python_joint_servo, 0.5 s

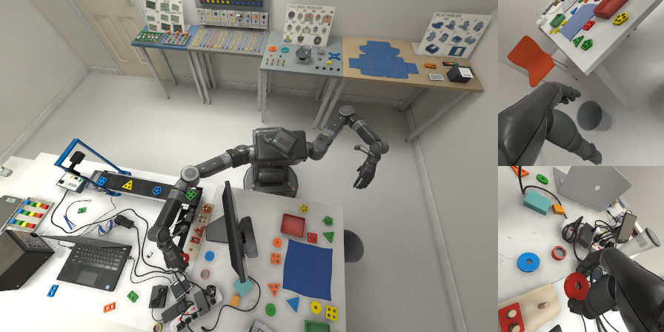R joints -41 121 58 46 129 -66 -43, 646 -544 112, 1 0 -100, 92 39 0, 45, tips 15 17 124, 24 77 125, 6 77 125, -10 43 56, -22 42 51. L joints 105 140 -74 127 123 -69 -39, 247 471 73, 1 0 -100, -91 42 0, 96, tips 15 12 123, 21 -106 124, 4 -106 125, -13 -107 122, -28 -104 102. Torso joints 85. Base. Camera 700 -180 1163, -47 -1 -88, 5 100 -3
right.servo_j([-0.723, 2.111, 1.012, 0.811, 2.256, -1.158, -0.752])
right.gripper.move(0.045)
right.move_thumb(0.015, 0.017, 0.124)
right.move_index(0.024, 0.077, 0.125)
right.move_middle(0.006, 0.077, 0.125)
right.move_ring(-0.010, 0.043, 0.056)
right.move_little(-0.022, 0.042, 0.051)
left.servo_j([1.836, 2.438, -1.290, 2.213, 2.154, -1.198, -0.687])
left.gripper.move(0.096)
left.move_thumb(0.015, 0.012, 0.123)
left.move_index(0.021, -0.106, 0.124)
left.move_middle(0.004, -0.106, 0.125)
left.move_ring(-0.013, -0.107, 0.122)
left.move_little(-0.028, -0.104, 0.102)
torso.move(0.085)
base.move(0.000, 0.000, 0.000)

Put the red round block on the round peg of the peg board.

right.servo_j([-0.745, 2.008, 1.053, 0.901, 2.311, -1.274, -1.025])
right.gripper.move(0.030)
right.move_thumb(0.016, 0.034, 0.121)
right.move_index(0.023, 0.068, 0.124)
right.move_middle(0.006, 0.069, 0.123)
right.move_little(-0.021, 0.042, 0.051)
